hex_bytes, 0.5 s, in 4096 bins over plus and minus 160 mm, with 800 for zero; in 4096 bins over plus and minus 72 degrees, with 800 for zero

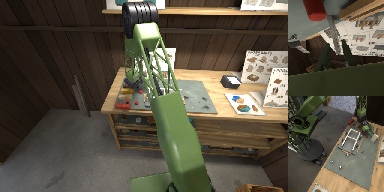R 45 599 914, 55 35 76, -81 -1 59, 32. Base. Camera 1534, 0 67 74, 100 0 0

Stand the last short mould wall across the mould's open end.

7FC80294C810800804B17800800800
